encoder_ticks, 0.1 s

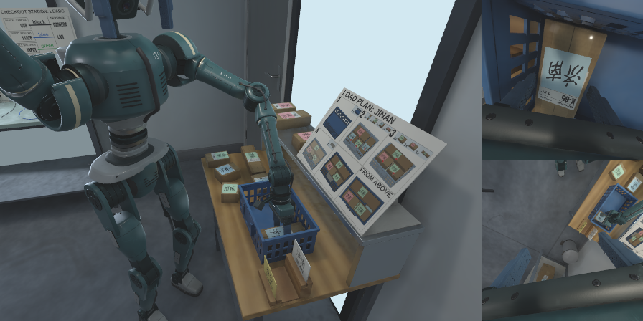R joints 151 33 -108 79 -42 115 -131, 371 -190 722, 0 0 -100, 0 100 0, 110. L joints 69 16 -114 58 84 -42 95, 548 107 63, 18 -13 -98, -70 68 -22, 83. Torso joints 500. Base. Camera 764 -528 775, -43 72 -54, 86 51 0
3766,2423,814,2951,1565,3359,559,110,2838,2235,749,2712,3000,1569,3132,83,500,0,0,2048

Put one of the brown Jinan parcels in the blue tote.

3766,2423,814,2951,1565,3359,559,110,2840,2289,742,2792,2921,1661,3204,83,500,0,0,2048
